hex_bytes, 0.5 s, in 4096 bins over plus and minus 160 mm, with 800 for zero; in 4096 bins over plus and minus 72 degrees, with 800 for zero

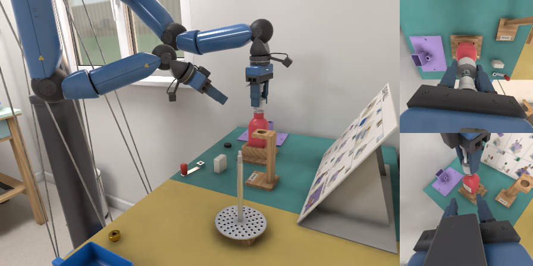R 54 205 881, 73 64 22, 29 0 -96, 46. L 189 230 899, -1 100 0, -66 -1 -75, 42. Base. Camera 434, -2 35 94, 100 6 0

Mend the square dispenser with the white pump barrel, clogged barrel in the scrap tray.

800800800800800800829800808895800800800A74800800800
